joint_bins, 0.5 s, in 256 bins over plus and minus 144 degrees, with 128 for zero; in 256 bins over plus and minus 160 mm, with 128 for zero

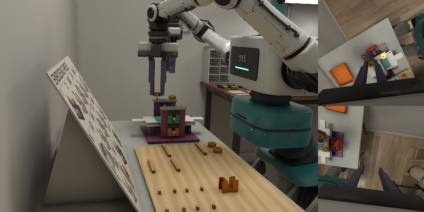R joints 153 70 -119 118 -57 108 -132, 314 -327 991, 0 0 -100, 1 -100 0, 60. L joints 134 -10 -117 74 -38 77 136, 408 -94 937, 0 0 -100, -94 35 0, 24. Torso joints 218. Base. Camera 602 976 1122, -18 -96 -21, -98 18 2

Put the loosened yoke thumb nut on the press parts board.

128 128 128 128 128 128 128 119 129 143 133 145 121 129 103 0 128 128 128 128
